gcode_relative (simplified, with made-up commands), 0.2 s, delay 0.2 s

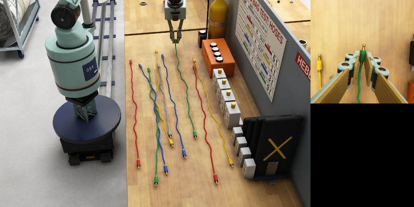R 563 323 867, -6 12 -99, 88 47 1, 13. Base. Camera 1418 -1262 1895, -41 64 -65, 86 51 -4

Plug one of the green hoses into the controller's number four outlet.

G91 G1 X10.0 Y-38.5 Z2.7 A-0.1 B0.1 C-8.3 S0.0
